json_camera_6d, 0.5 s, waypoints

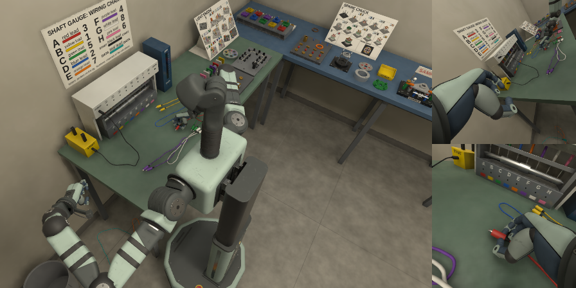R -218 -92 1631, -31 88 37, -87 -42 25, 3, tips 15 27 89, 15 49 91, 6 36 60, -8 34 54. L -486 189 1082, 10 28 95, 17 94 -29, 14, tips 14 -21 90, 14 -58 92, 5 -37 62, -8 -34 56. Base. Camera 2106, 8 -61 -79
{"right": {"position": [-0.218, -0.092, 1.631], "rotation": [-0.370, 0.244, -0.896, -0.875, -0.417, 0.247], "gripper": 0.003, "thumb": [0.015, 0.027, 0.089], "index": [0.015, 0.049, 0.091], "middle": [0.006, 0.036, 0.060], "ring": [-0.008, 0.034, 0.054]}, "left": {"position": [-0.486, 0.189, 1.082], "rotation": [0.979, -0.197, -0.050, 0.174, 0.940, -0.293], "gripper": 0.014, "thumb": [0.014, -0.021, 0.090], "index": [0.014, -0.058, 0.092], "middle": [0.005, -0.037, 0.062], "ring": [-0.008, -0.034, 0.056]}, "base": [0.000, 0.000, 0.000]}

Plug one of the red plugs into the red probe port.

{"right": {"position": [-0.215, -0.109, 1.608], "rotation": [-0.369, 0.244, -0.897, -0.875, -0.417, 0.246], "gripper": 0.000, "thumb": [0.016, 0.037, 0.085], "index": [0.017, 0.038, 0.086], "middle": [0.006, 0.036, 0.056], "ring": [-0.008, 0.034, 0.050]}, "left": {"position": [-0.486, 0.189, 1.081], "rotation": [0.979, -0.197, -0.051, 0.174, 0.940, -0.293], "gripper": 0.013, "thumb": [0.014, -0.021, 0.090], "index": [0.014, -0.058, 0.091], "middle": [0.005, -0.037, 0.063], "ring": [-0.008, -0.033, 0.056]}, "base": [0.000, 0.000, 0.000]}
